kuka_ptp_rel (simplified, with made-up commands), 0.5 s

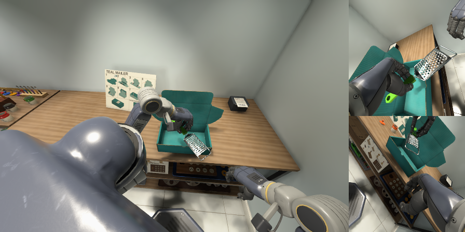R joints 22 21 -46 126 38 -103 -16, 337 -24 141, 0 0 -100, 44 90 0, 40, tips 15 20 124, 21 75 125, 4 74 125, -13 75 121, -27 77 110. L joints 78 44 -52 133 64 -102 3, 365 257 219, 7 -2 -100, -93 37 -7, 16, tips 15 -28 125, 21 -60 126, 4 -57 126, -13 -54 121, -28 -55 109. Torso joints 576. Base. Head 43 45. Camera 90 59 640, 52 49 -70, 69 -73 0

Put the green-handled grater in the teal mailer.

R: PTP_REL {A1 0.01, A2 0.09, A3 0.06, A4 -0.24, A5 0.11, A6 0.10, A7 -0.08}
L: PTP_REL {A1 -0.18, A2 0.05, A3 -0.10, A4 -0.21, A5 -0.17, A6 0.10, A7 0.01}
L: GRIP(1.0)
SET_base({forward -67.0, left 12.2, turn_left 8.46})
